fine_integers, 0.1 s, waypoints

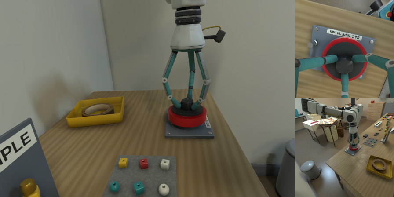R 446 -119 69, 0 0 -100, -38 93 0, 34, tips 0 -24 199, 20 12 199, -20 12 199. Base. Camera 184 258 270, 70 -62 -37, -68 -73 -8
44632,-11895,6871,6010,-30826,-62,3449,0,-2395,19885,1991,1224,19928,-2032,1203,19911,0,0,0

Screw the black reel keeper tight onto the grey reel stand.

44640,-11934,6827,15936,-27018,55,3727,0,-2528,19887,2128,1286,19928,-2113,1226,19914,34,56,4
